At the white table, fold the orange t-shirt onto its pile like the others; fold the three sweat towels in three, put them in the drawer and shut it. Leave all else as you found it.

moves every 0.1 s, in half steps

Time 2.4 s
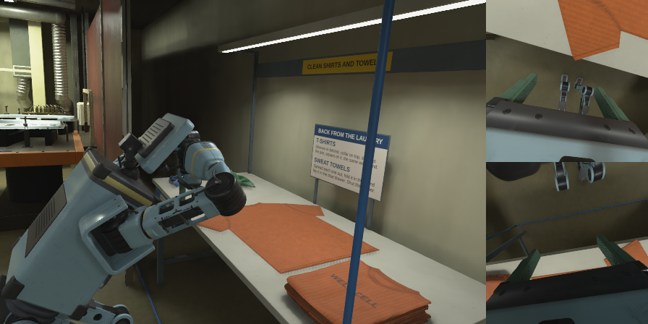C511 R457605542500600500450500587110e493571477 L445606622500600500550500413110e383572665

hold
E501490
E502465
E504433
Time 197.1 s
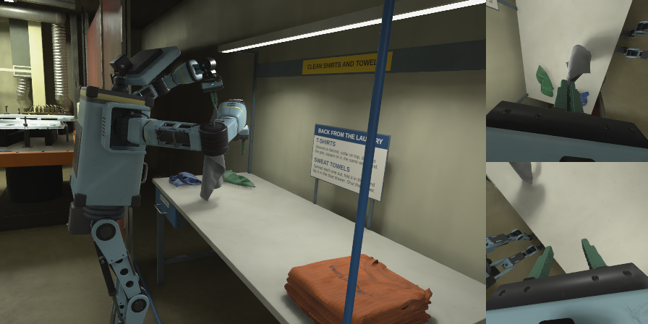C511 R495568620504594534600495503055e479539530 L465518706521597511411524462003e386497722

R453498562526522501500 L515478510497472492500
R454498564527522503500 L516480509497472492500
R454496563528522501500e503508511 L515482508497470492500
R453496562528524501500e504506514 L513484506497470492500
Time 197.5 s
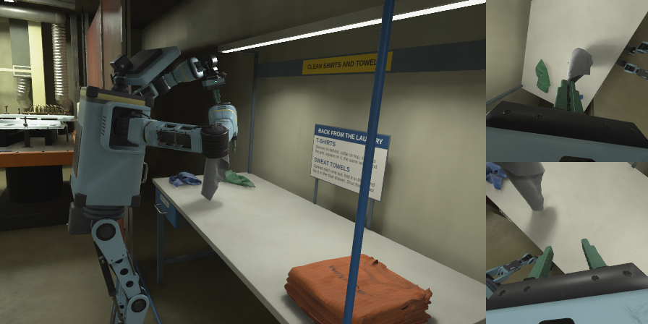C511 R485567634511586551599496485055e479541532 L469514708524596514422528443003e387495719

R452494559528522501500 L512486508495470490500
R454496561527522500500 L512488508492470491500
R455498559527522494500 L512490508492470491500
R457494558526520489500 L510490507494472492500
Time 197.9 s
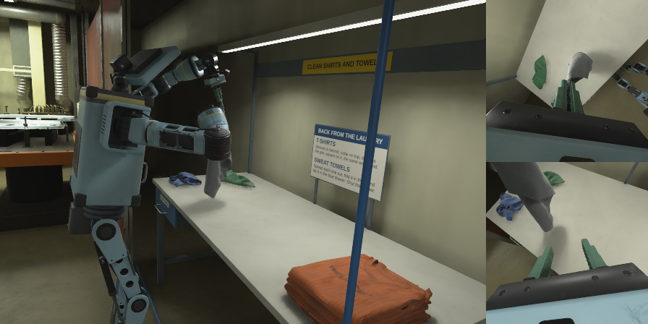C511 R475566647523574564595498468055e481545538 L471511709527595515439529426003e388494717

R456492555526520489500 L510490507494472492500
R458492553526520489500 L509490505494472492500
R460492550526518489500 L509492505494474492500
R459492549523518489500 L509494505494474492500
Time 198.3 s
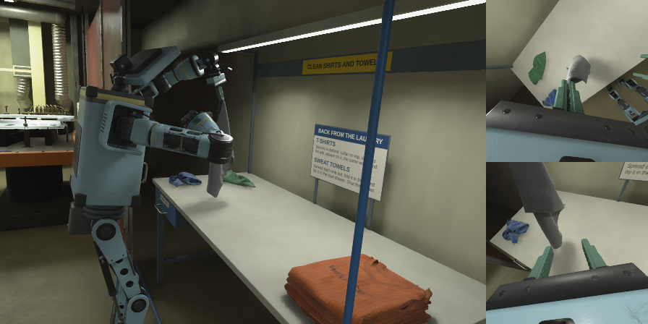C511 R466565658538558572589497455055e482550552 L473510711529594516457528414003e389493716

R460490545522518490500e496522580 L507494504494476492500
R464490540522516490500e494520575 L506496503495478493500e496490496
R471492533519514490500e491518564 L504498498497482495500e484466485
R477496525514510494500 L504502498496486496500e474448472
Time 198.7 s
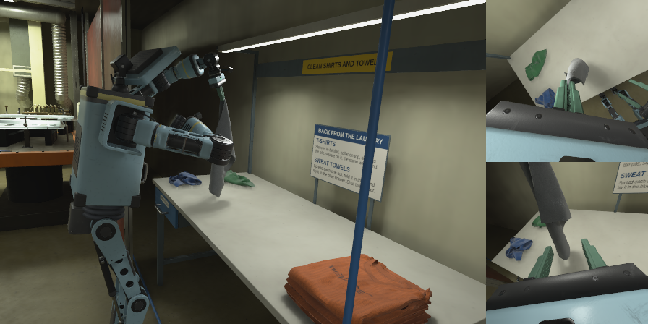C511 R459563666550544574583498445055e481555568 L474509711531593518471527408003e388490714

R480492522511510494500 L500496500496486496500e471442463
R476496524511510494500e497462551 L500502503496486496500e478448456
R472498528514510494500e502396558 L502504504496484496500e483452450
R483494519511508494500e501396541 L499496507498488496500e486466461
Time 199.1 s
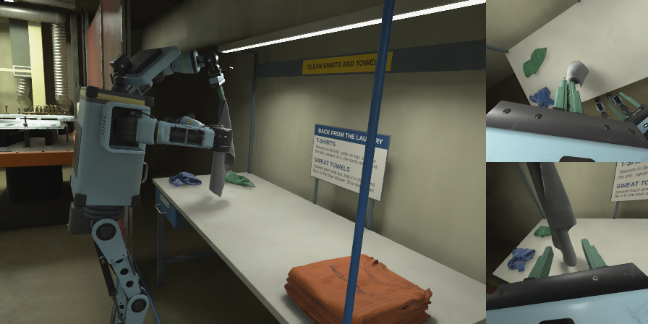C511 R455562671557535574580499440055e480546579 L475509711532593518481525405003e382478705

Re499452516 L497498506499494499500
R501502499
R503500500
hold
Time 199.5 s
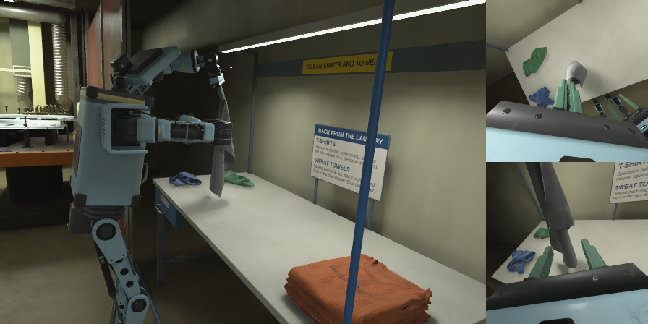C511 R454562672558534574579500438055e480540581 L475509712532593518483525405003e382477703

hold
L499500499
R499500499 L499500499
hold
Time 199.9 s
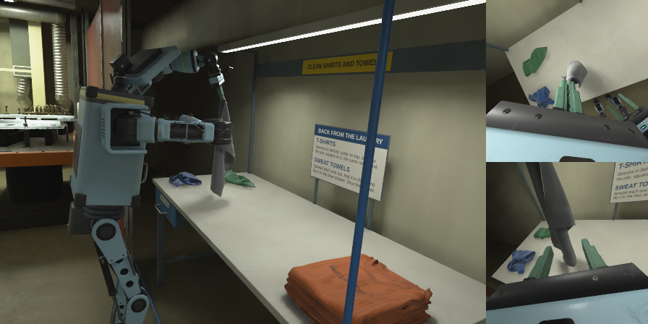C511 R454562672558534574579500438055e480540581 L475509711532593519483525405003e382477703

hold
hold
hold
hold
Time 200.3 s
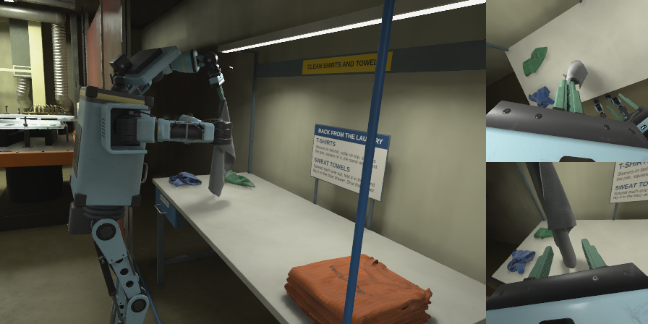C511 R454562672558534574579500438055e480540581 L474508711532593519483525405003e381477703

hold
hold
hold
hold
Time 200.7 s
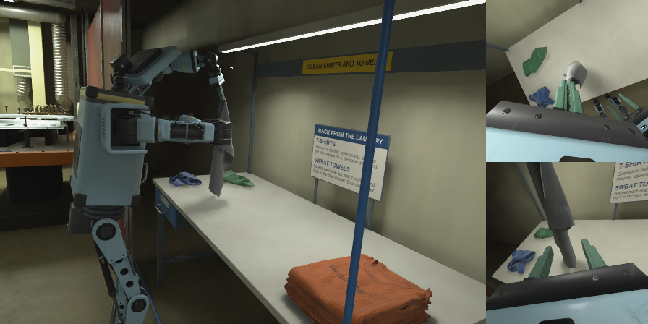C511 R454562672558534574579500438055e480540581 L474508711532593519483525405003e381477703

hold
hold
hold
hold
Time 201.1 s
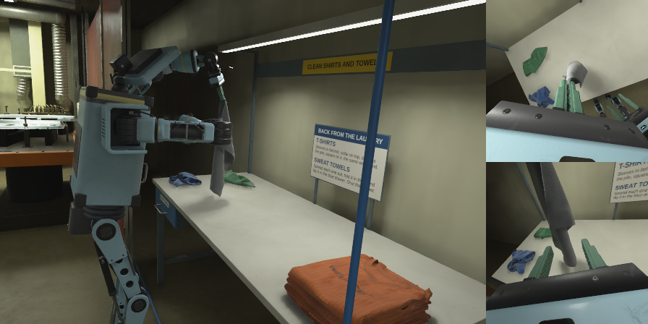C511 R454562672558534574579500438055e480540581 L475508711532593519483525405003e381477703

hold
hold
hold
hold
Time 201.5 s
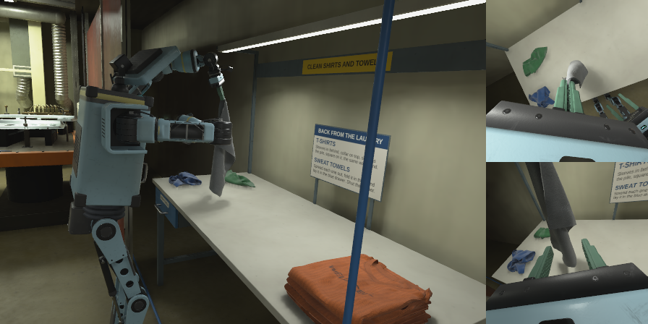C511 R454562672558534574579500438055e480540581 L474508711532593519483525405003e381477703

hold
hold
hold
hold
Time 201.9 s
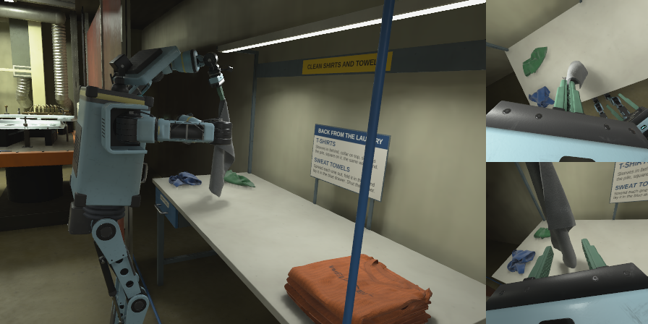C511 R454562672558534574579500438055e480540581 L474508711532593519483525405003e381477703

hold
hold
hold
hold
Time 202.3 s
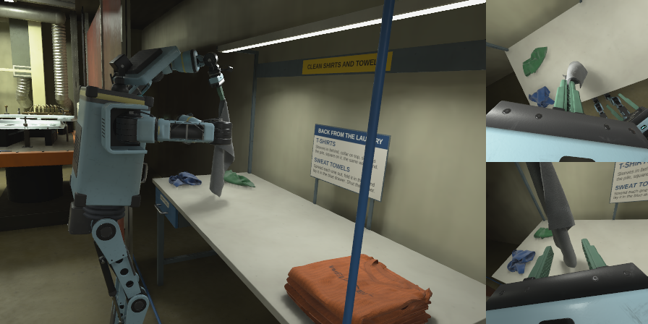C511 R454562672558534574579500438055e480540581 L474508711532593519483525405003e381477703

hold
hold
hold
hold
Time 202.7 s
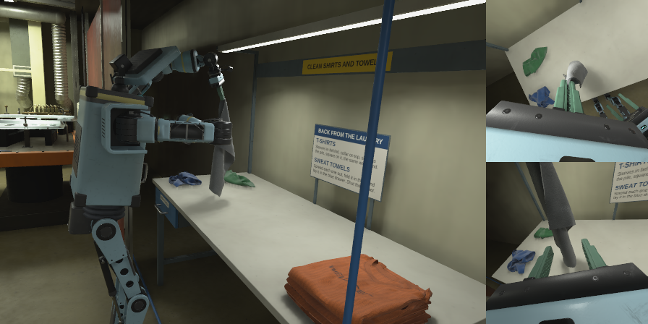C511 R454562672558534574579500438055e480540581 L474508711532593519483525405003e381477703

hold
hold
hold
hold
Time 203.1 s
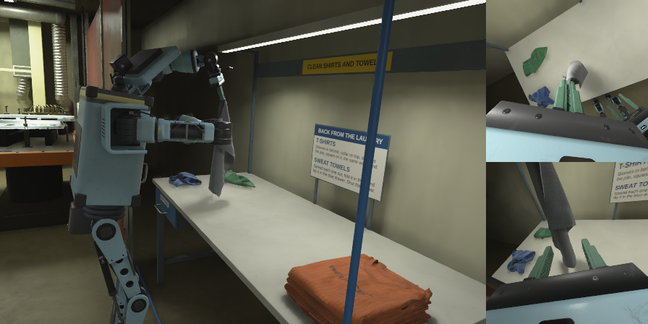C511 R454562672558534574579500438055e480540581 L474508711532593519483525405003e381477703

hold
hold
hold
hold
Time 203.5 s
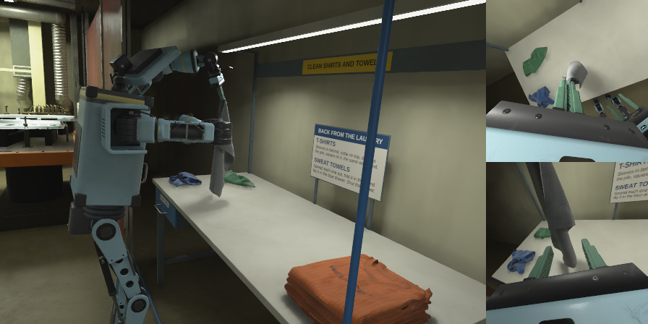C511 R454562672558534574579500438055e480540581 L474508711532593519483525405003e381477703

hold
hold
hold
hold
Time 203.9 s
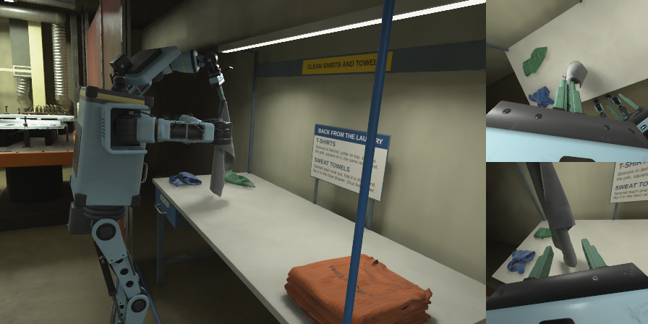C511 R454562672558534574579500438055e480540581 L474508711532593519483525405003e381477703

hold
hold
hold
hold
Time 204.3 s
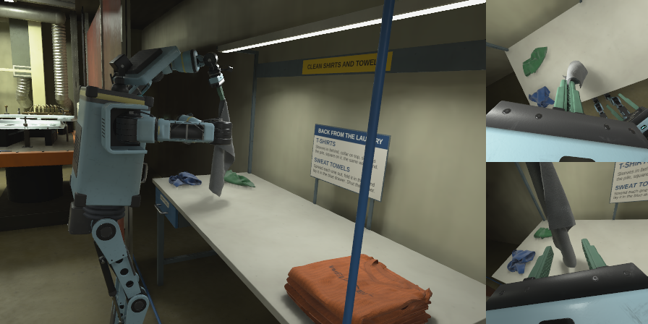C511 R454562672558534574579500438055e480540581 L474508711532593519483525405003e381477703

hold
hold
hold
R501502517499506501500
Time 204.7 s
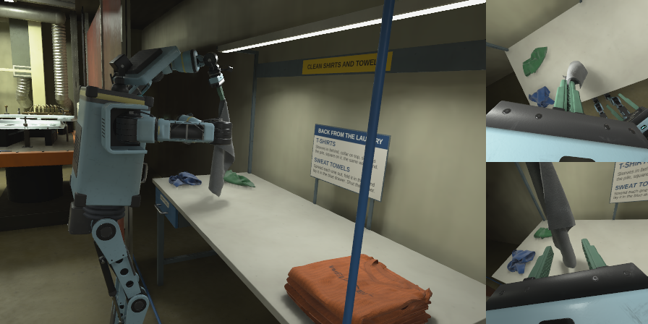C511 R454562672559534574578500438055e480540581 L475508711532593519483525405003e381477703

R503504535497514503497e484488550
R504508547497518503500e475472567
R504508552497522503495e469464571
R505508555497524503500e460458574
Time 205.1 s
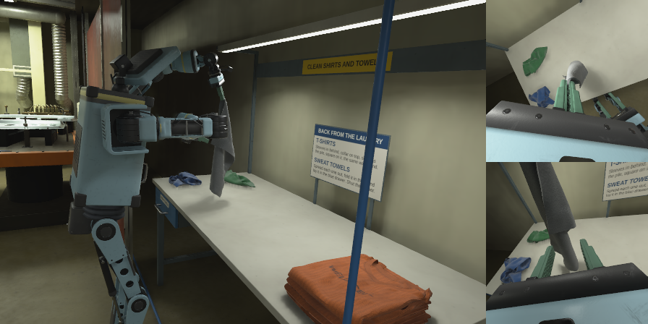C511 R455563681567536565570500429050e475535594 L475509712532593519483525405003e382477703

R503508556497524503500e453454573
R506510556496526504500e449456572
R506510559496526504496e443458570
R505510555497524503500e443470561
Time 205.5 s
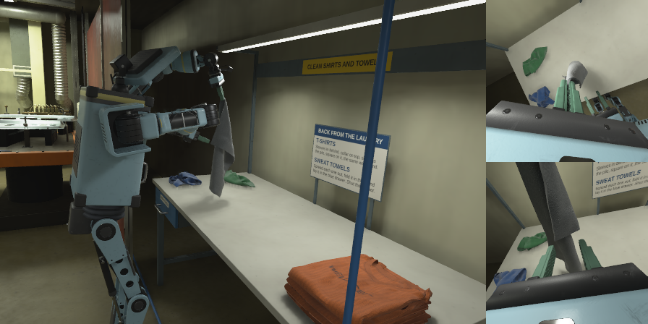C511 R457565695578540549553500415046e464526610 L475509712532593519483525405003e382477703

R503506551499522504500e442480556
R504508544499520504500e450496547
R502508537497516503500
R501504523
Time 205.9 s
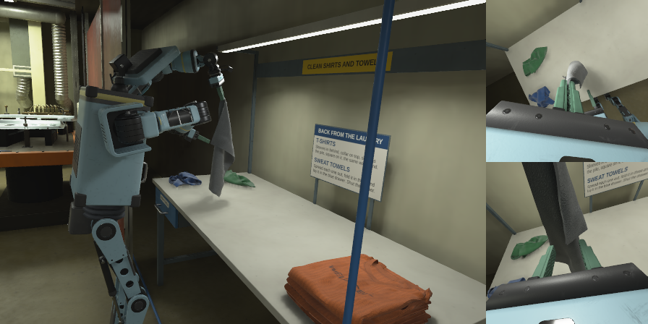C511 R458567704583542537541500409046e453525621 L475509712532593518483525405003e382477703

R499500507500502500500
hold
hold
R501500499
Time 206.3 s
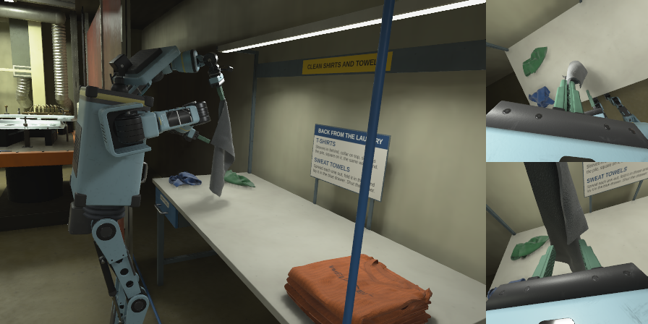C511 R458566704583542537541500409046e452525622 L474508711532593519483525405003e381476703

hold
R503500500
R504500501
hold
hold
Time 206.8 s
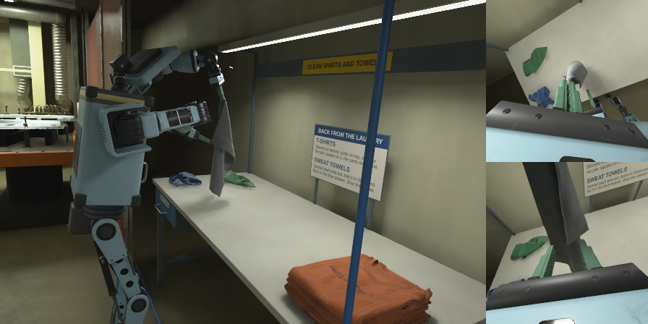C511 R458567704583542537541500409046e453525621 L474508711532593519483525405003e381476703

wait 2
R509506502
R519510506500500500497
R525512509
R526512510 L500500500
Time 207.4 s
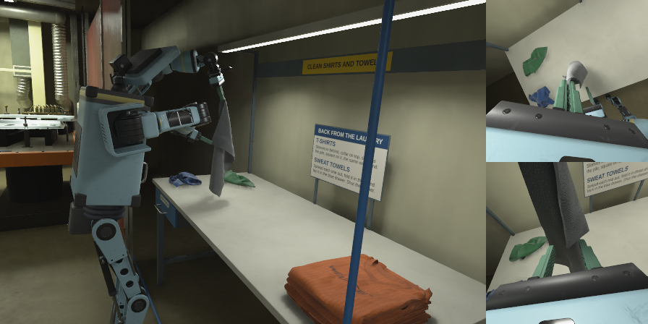C511 R462568705583542537541500409046e453526621 L475508711532593519483525405003e381477703

R529514510
R529514510
R525512509
R520510507
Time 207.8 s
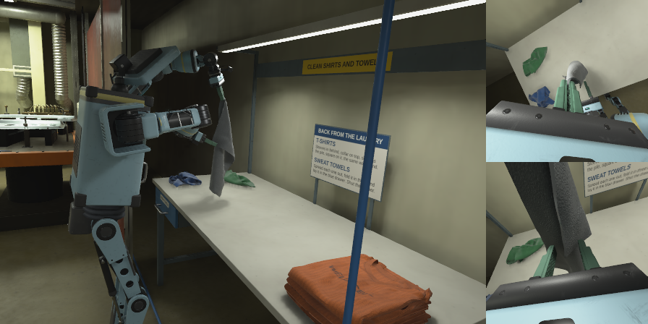C511 R467571707583542537541500409043e454528621 L474509711532593519483525405003e381476703

R513506504
hold
hold
hold
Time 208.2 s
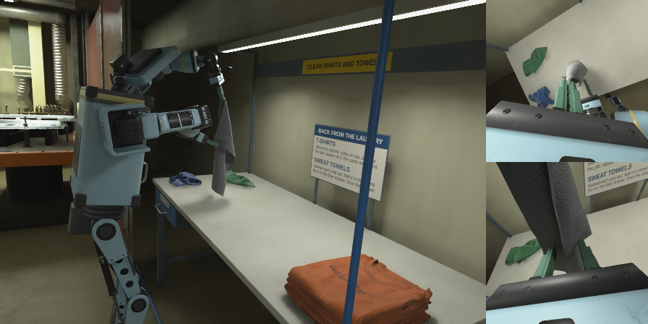C511 R469572708583542537541500409043e455529620 L474508711532593519483525405003e381476703

hold
hold
hold
hold
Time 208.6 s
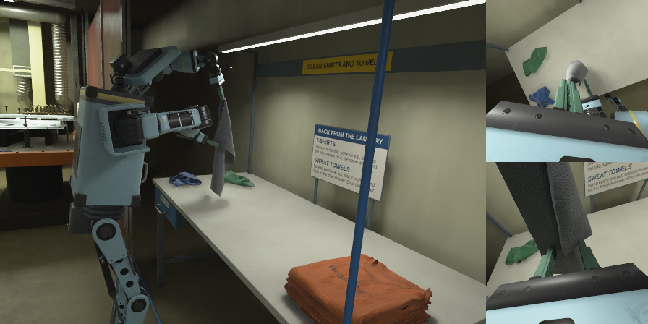C511 R469572708583542537541500409043e455529620 L474508711532593519483525405003e381476703

R497498500
hold
hold
hold
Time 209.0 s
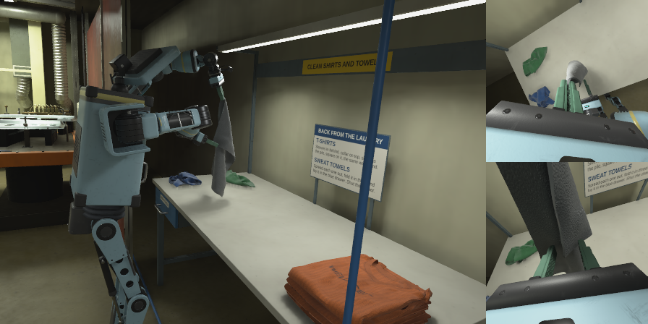C511 R469572708583542537541500409043e455529620 L474508711532593519483525405003e381476703

hold
hold
hold
hold
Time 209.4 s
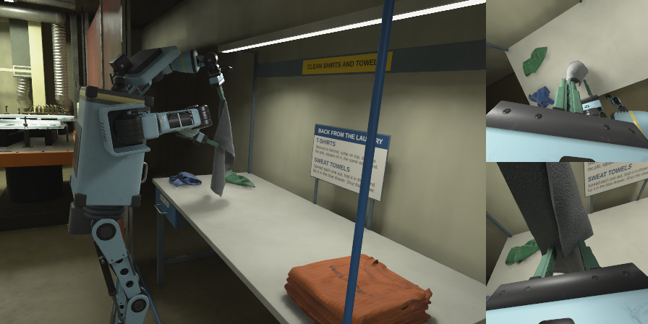C511 R469572708583542537541500409043e455529620 L474509711532593519483525405003e381476703

hold
hold
hold
hold
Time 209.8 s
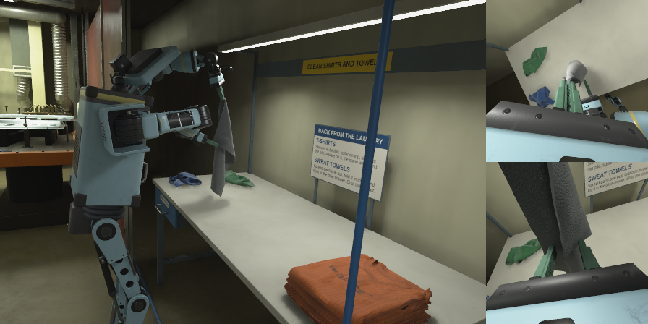C511 R469572708583542537541500409043e455529620 L474508711532593519483525405003e381476703

hold
hold
hold
hold
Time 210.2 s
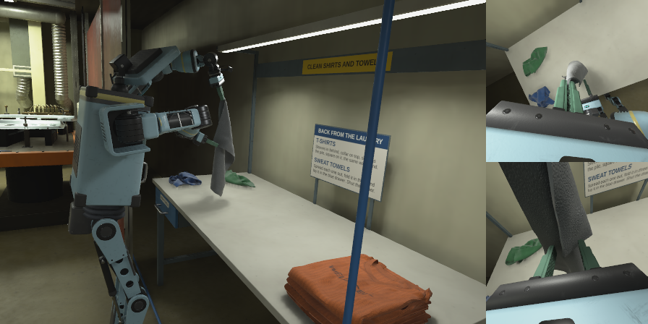C511 R469572708583542537541500409043e455529620 L474508711532593519483525405003e381476703

hold
hold
hold
hold
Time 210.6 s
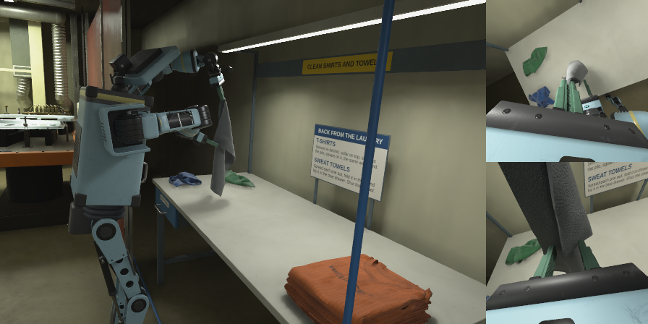C511 R469572708583542537541500409043e455529620 L474508711532593519483525405003e381476703

hold
hold
hold
hold
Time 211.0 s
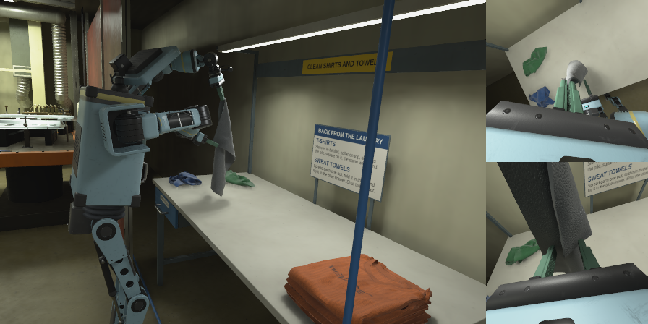C511 R469572708583542537541500409043e455529620 L474508711532593519483525405003e381476703

hold
hold
hold
hold
R501502501500500500490
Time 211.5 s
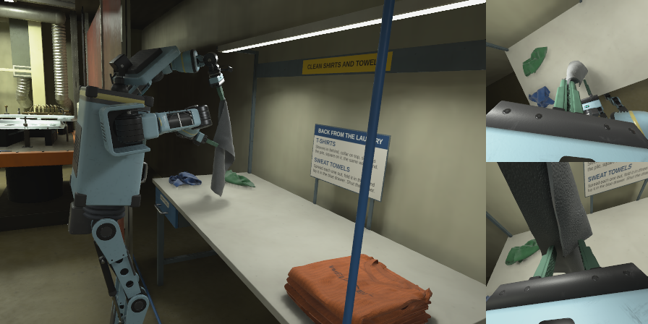C511 R469572708583542537541500409043e455529620 L474508711532593519483525405003e381476703

R503502505500500500490
R502502507500500500490
R502502507500500500490
R503504505500500500490
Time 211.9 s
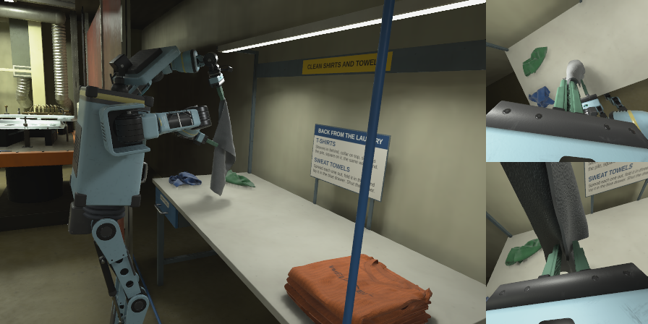C511 R470572709583542537541500409019e454529621 L474509711532593519483525405003e381476703

R502504504500500500490
R500502503500500500491
hold
hold
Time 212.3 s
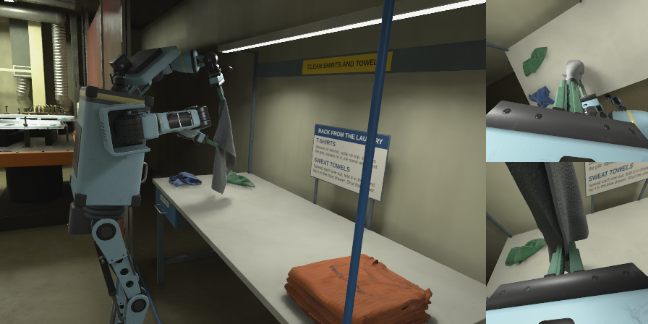C511 R470573710583542537541500409010e454530621 L474509711532593519483525405003e381476703

R500500500500500500495
R500500500500500500495
hold
hold
